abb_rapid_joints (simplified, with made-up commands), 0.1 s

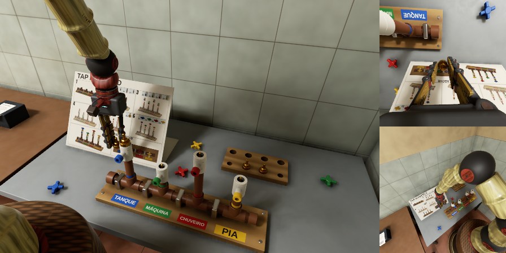R joints 14 8 40 103 1 30 1, 488 -106 122, 0 1 -100, 28 96 1, 28. Torso joints 263. Base. Camera -177 -322 638, 82 -4 -57, -4 -100 2
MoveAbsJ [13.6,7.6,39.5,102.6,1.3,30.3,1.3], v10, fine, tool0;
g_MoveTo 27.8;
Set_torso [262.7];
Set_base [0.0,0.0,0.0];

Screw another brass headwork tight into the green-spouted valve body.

MoveAbsJ [19.4,6.6,38.0,102.3,0.0,33.3,-15.7], v300, fine, tool0;
g_MoveTo 1.0;
